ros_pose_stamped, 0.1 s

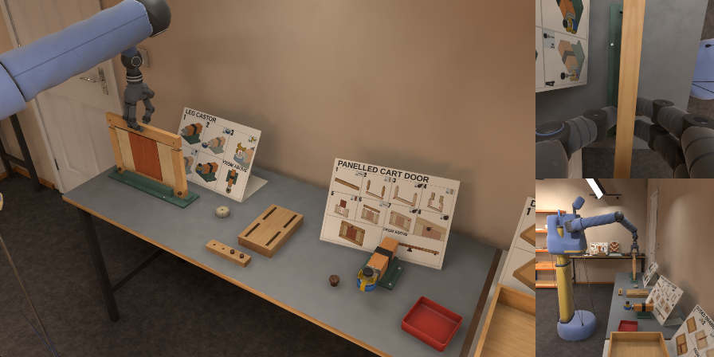R 814 33 295, -4 0 -100, -100 -2 4, 14, tips 0 -18 176, 15 19 178, -15 18 178. Base. Camera -260 -1311 1101, 69 48 -54, 56 -83 -2
pose: {position: {x: 0.8144, y: 0.0327, z: 0.2955}, orientation: {x: 0.713, y: -0.701, z: -0.014, w: 0.011}}
gripper: {position: 0.0139}
thumb: {thumb_x: 0.0000, thumb_y: -0.0179, thumb_z: 0.1757}
index: {index_x: 0.0152, index_y: 0.0186, index_z: 0.1777}
middle: {middle_x: -0.0152, middle_y: 0.0184, middle_z: 0.1777}
base: {forward: 0.0000, left: 0.0000, turn_left: 0.000}

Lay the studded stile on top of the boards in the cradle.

pose: {position: {x: 0.8144, y: 0.0324, z: 0.2901}, orientation: {x: 0.713, y: -0.701, z: -0.014, w: 0.011}}
gripper: {position: 0.0003}
thumb: {thumb_x: 0.0000, thumb_y: 0.0025, thumb_z: 0.1657}
index: {index_x: 0.0152, index_y: 0.0007, index_z: 0.1708}
middle: {middle_x: -0.0152, middle_y: 0.0010, middle_z: 0.1703}
base: {forward: 0.0000, left: 0.0001, turn_left: 0.000}
